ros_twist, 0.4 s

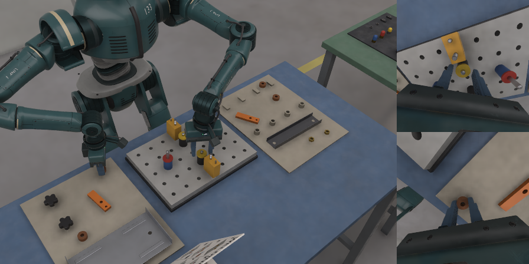R 306 -273 873, -1 0 -100, 87 -50 -1, 25. L 491 0 934, -1 -1 -100, -51 -86 1, 44. Base. Camera 1176 -602 1971, -53 45 -72, 63 78 3

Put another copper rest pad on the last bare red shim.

right_twist: {linear: {x: 0.071, y: 0.092, z: 0.125}, angular: {x: 0.00, y: 0.00, z: 0.00}}
right_gripper: {position: 0.000}
left_twist: {linear: {x: -0.021, y: 0.122, z: 0.105}, angular: {x: 0.00, y: -0.01, z: 0.00}}
left_gripper: {position: 0.047}
cmd_vel: {linear: {x: 0.000, y: 0.000}, angular: {z: 0.000}}
